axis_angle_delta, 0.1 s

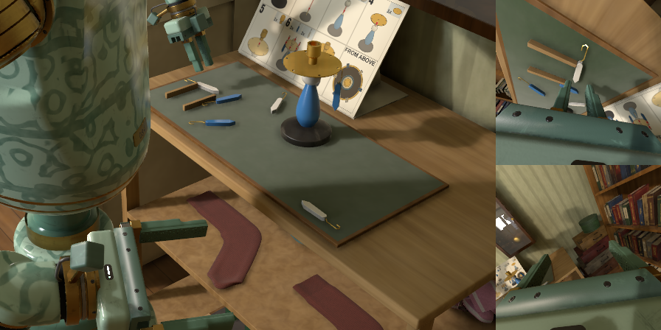R 359 -391 1085, 87 49 -7, 46 -85 -25, 110. L 86 621 800, 41 -17 -90, 39 92 1, 27. Base. Camera 513 -1008 1656, -15 81 -56, 98 21 4

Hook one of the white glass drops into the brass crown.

right position: 0.0 0.0 0.0
left position: 0.2 -0.1 -0.4
base: 0.0 0.0 0.0
